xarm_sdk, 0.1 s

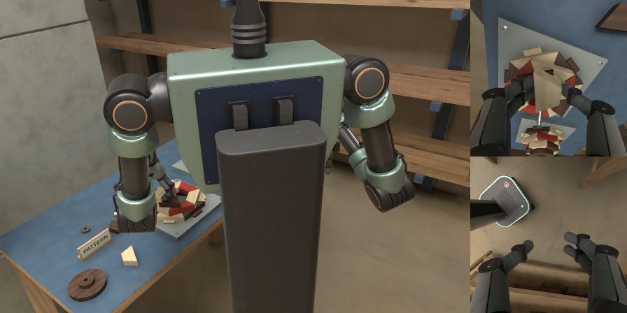R 361 -300 182, 0 0 -100, 86 -51 0, 48, tips 0 -33 146, 12 32 147, -12 32 147. L 476 266 123, 15 -8 -99, 50 87 0, 36, tips 0 26 145, 12 -27 146, -12 -27 146. Base. Camera -639 132 883, 86 -11 -50, -16 -99 -6
right.set_servo_cartesian([361.0, -299.8, 182.2, 179.8, -0.3, 59.4])
right.set_gripper_position(321)
right.move_thumb(0.0, -32.9, 145.6)
right.move_index(11.5, 31.9, 146.7)
right.move_middle(-11.5, 31.9, 146.7)
left.set_servo_cartesian([476.1, 266.2, 122.7, 179.9, 9.8, 149.9])
left.set_gripper_position(241)
left.move_thumb(0.0, 26.0, 144.8)
left.move_index(11.5, -26.8, 146.4)
left.move_middle(-11.5, -26.7, 146.3)
base.move(0.0, 0.0, 0.0)

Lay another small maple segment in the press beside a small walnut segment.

right.set_servo_cartesian([361.3, -300.4, 181.8, 179.9, -0.3, 59.4])
right.set_gripper_position(324)
right.move_thumb(0.0, -32.2, 145.7)
right.move_index(11.5, 32.2, 146.8)
right.move_middle(-11.5, 32.4, 146.7)
left.set_servo_cartesian([478.7, 212.8, 116.8, 179.9, 9.7, 138.4])
left.set_gripper_position(140)
left.move_thumb(0.0, 18.4, 142.7)
left.move_index(11.5, -20.3, 145.1)
left.move_middle(-11.5, -20.0, 144.7)
